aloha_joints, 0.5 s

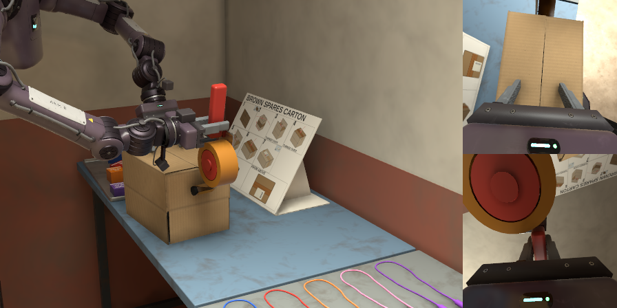R joints 11 65 -52 100 30 10 71, 579 -257 1145, 90 43 1, -42 88 22, 22. L joints 69 33 -96 102 -45 -20 83, 454 -25 1028, 21 -43 -88, -90 -44 0, 79. Torso joints 940. Base. Camera 435 -1675 1511, 11 95 -30, 99 -12 -1
[1.199, 0.568, -1.675, 1.779, -0.791, -0.357, 1.445, 0.72, 0.196, 1.132, -0.911, 1.750, 0.529, 0.166, 1.244, 0.20, 0.940, 0.000, 0.000, 0.000]

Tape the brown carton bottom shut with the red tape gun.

[1.188, 0.557, -1.687, 1.758, -0.784, -0.360, 1.436, 0.73, 0.202, 1.224, -0.861, 1.870, 0.493, 0.096, 1.320, 0.00, 0.939, 0.000, 0.000, 0.000]
